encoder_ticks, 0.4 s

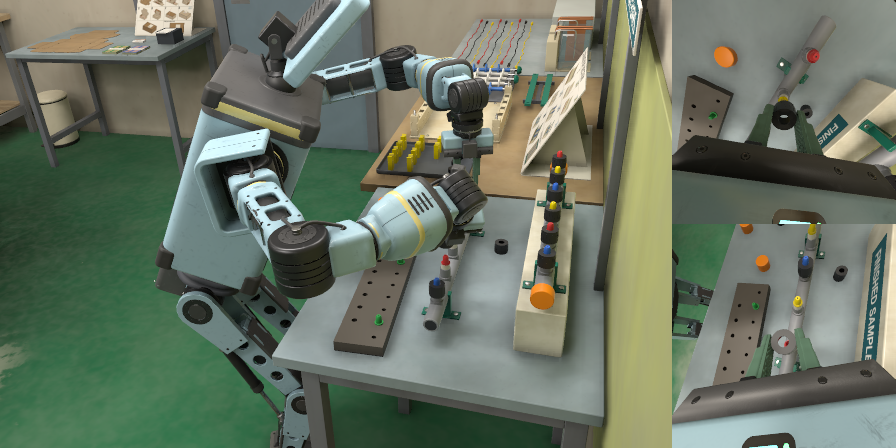R joints 123 74 -95 110 -52 72 117, 438 -276 167, -4 63 -77, 100 7 0, 30. L joints 126 5 -93 76 101 -91 161, 518 -27 167, 0 0 -100, 100 1 0, 30. Torso joints 420. Base. Camera 295 -1405 855, -6 87 -49, 100 2 -8
3447,2888,972,3296,1451,2866,3374,30,3484,2108,993,2915,3195,1013,3884,30,420,0,0,2048

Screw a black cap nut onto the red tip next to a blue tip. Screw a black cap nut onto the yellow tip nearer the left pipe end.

3414,2889,960,3298,1435,2835,3353,20,3460,2102,977,2917,3177,1037,3889,20,420,0,0,2048
